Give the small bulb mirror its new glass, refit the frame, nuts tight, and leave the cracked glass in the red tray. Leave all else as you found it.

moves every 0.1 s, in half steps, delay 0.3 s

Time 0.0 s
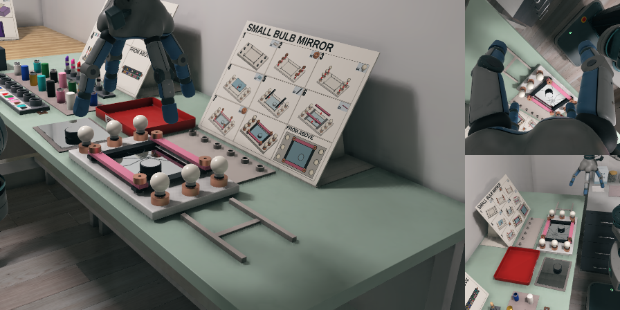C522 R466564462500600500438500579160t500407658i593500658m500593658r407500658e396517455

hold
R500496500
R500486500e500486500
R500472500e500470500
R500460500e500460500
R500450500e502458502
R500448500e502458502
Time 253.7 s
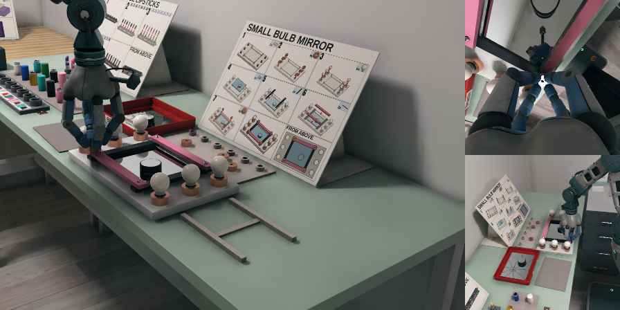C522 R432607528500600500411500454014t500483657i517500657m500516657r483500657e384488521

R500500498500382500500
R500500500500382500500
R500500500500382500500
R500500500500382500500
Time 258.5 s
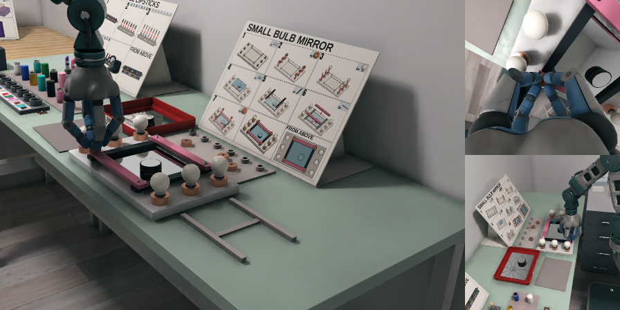C522 R432608528500600500522500403014t500483658i517500657m500517657r483500658e386488521

R500508500500620500500
R500508500500620500500e496504501
R500508500500606500500r499500500
R500508500500562500500
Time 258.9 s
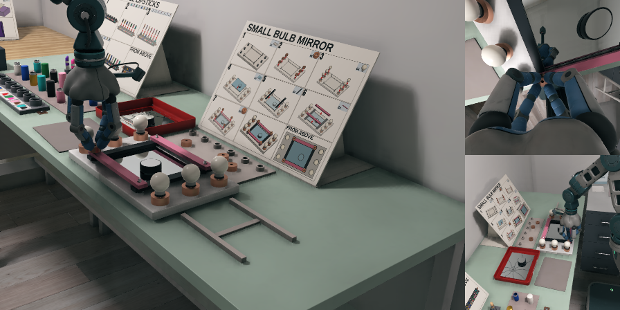C522 R432608528500600500440500420015t500483657i517500657m500517658r483500658e386488521

R500508500500522500500t500500501
hold
hold
R500500500
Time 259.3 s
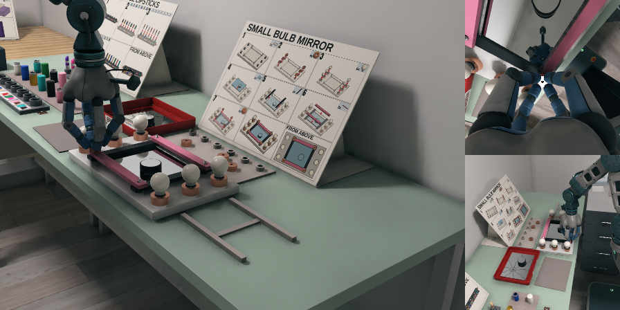C522 R432608528500600500409500458015t500483657i517500657m500517658r483500657e385489521

R500492500500494500500m500500499
R500494500500454500500m500500499r500500501
R500496500500408500500r501500500
R500500500500386500500
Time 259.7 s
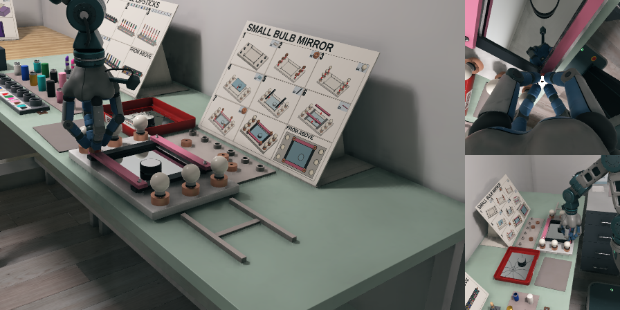C522 R432607528500600500410500456015t500483658i517500658m500517658r482500658e384488521

R500500500500384500500
R500500500500384500500
R500500500500382500500
R502500500500382500500
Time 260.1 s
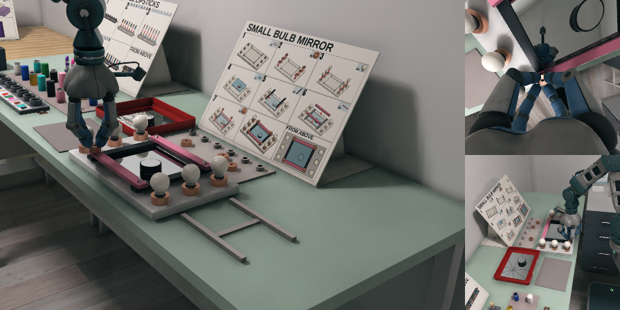C522 R432607528500600500465500406015t500483658i516500657m500517657r483500658e384488521

R502500500500382500500e494502501
R500500500500382500500
R498500498500382500500
R500500500500382500500
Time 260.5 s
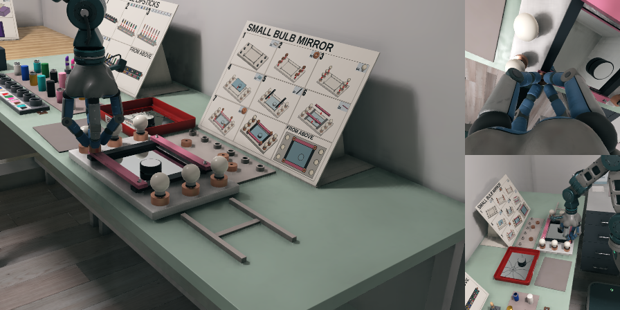C522 R432607528500600500550500413015t500483658i516500657m500517657r483500658e384488521

R502500500500384500500
R500500500500384500500
R500500500500382500500
R500500500500382500500
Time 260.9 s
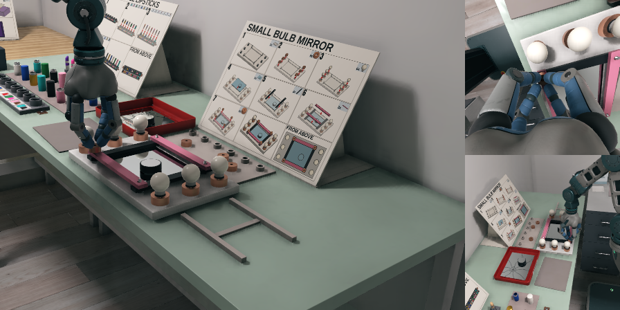C522 R432607528500600500598500482015t500483658i516500657m500517657r483500658e384488521

R500500500500382500500
R500500500500382500500
R500500500498382500500e496502503
R500500500498382500500
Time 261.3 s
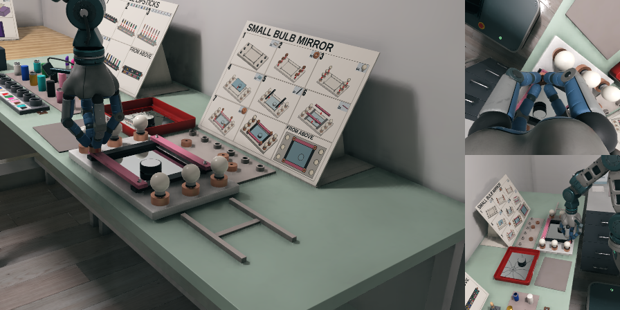C522 R432607528500600500576500564015t500483658i516500657m500517657r483500658e385487521

R498500500500384500500
R502502500500384500500
R502500500500382500500
R498500500500382500500
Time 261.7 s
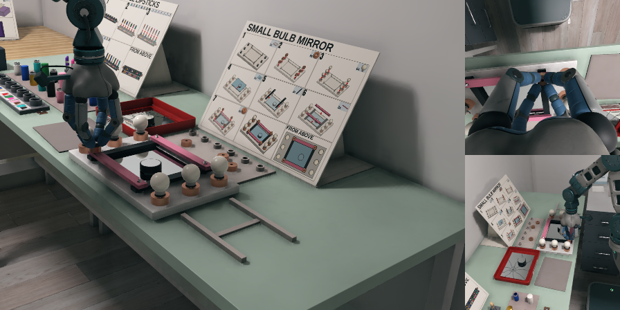C522 R432607528500600500500500600015t500483658i516500657m500517657r483500658e385487521

R498500500500382500500
R500500498500384500500e496502501
R500502500500392500500
R500508500500430500500
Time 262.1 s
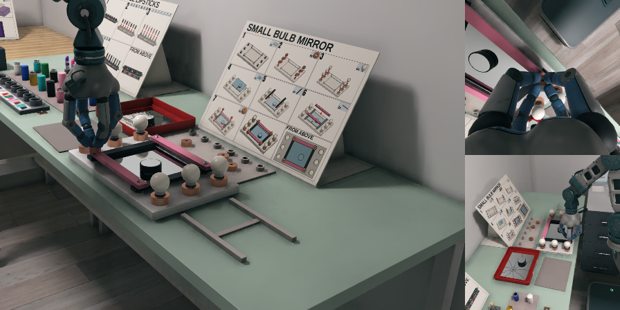C522 R432607528500600500423500564015t500483658i516500657m500517657r483500658e385487521

R502514500500482500500
R500510500500544500500
R498508500500594498500i501500500
R500508500500616500500m500500501
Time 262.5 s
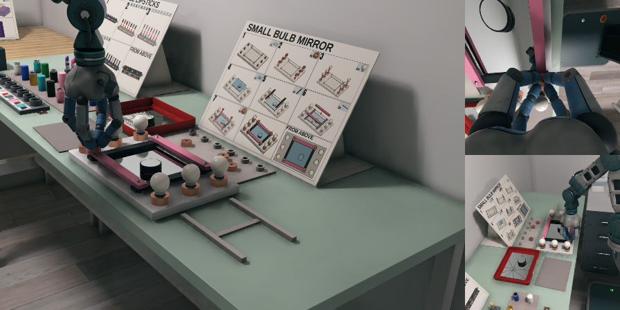C522 R432608528500600500402500518015t500483658i516500657m500517657r483500658e386488521

R500506500500620500500
R500508500500620502500
R500508500500620502500
R500508500500622500500
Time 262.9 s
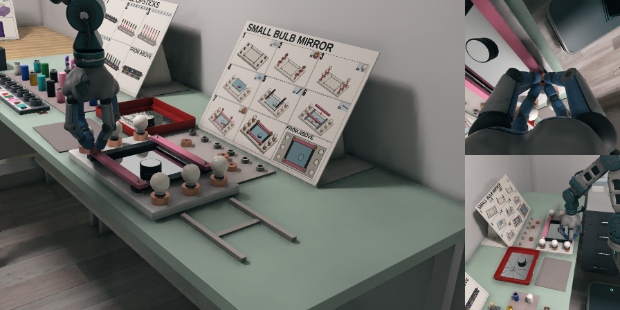C522 R432608528500600500441500581014t500483658i517500657m500517657r483500657e386488521

R500508500500622500500
R500508500500620500500i500500501
R500508500500620502500
R500508500500620502500
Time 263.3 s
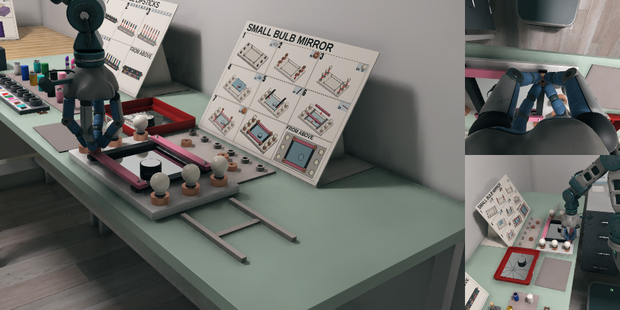C522 R432608528501600500524500597014t500483658i517500657m500516657r483500657e386488521

R500508500500620500500
R500508500500620500500t500501500e500510502
R500508498500620500500
R500508498500620500500
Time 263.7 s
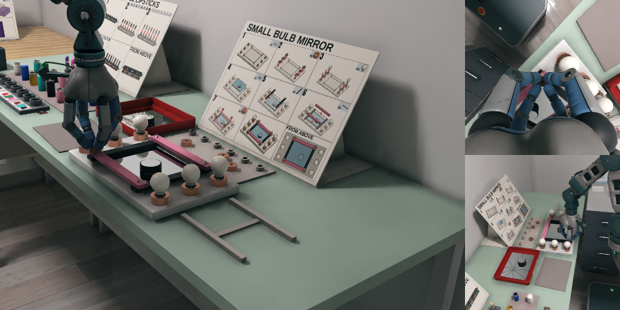C522 R432608528500600500590500544014t500483658i516500658m500516657r483500657e386488521

R500508500500620500500i501500500r499500500
R500508500500620500500
R500508498500622500500
R500508498500622500500t500500499
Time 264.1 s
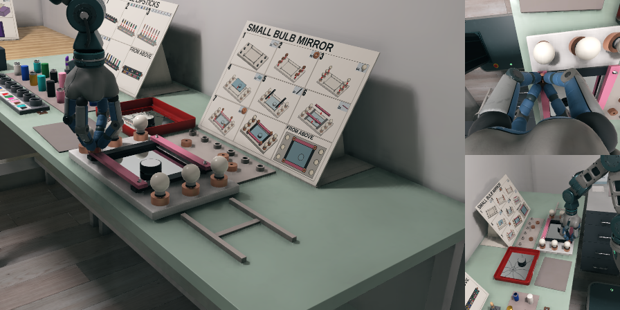C522 R432608528500600500591500459014t500483658i517500658m500516658r483500657e385488522

R500508500500620500500m500501500
R500508500500620500500i501500501
R500506500502620500500t500501500r500500501
R500506498502620500500m500501501
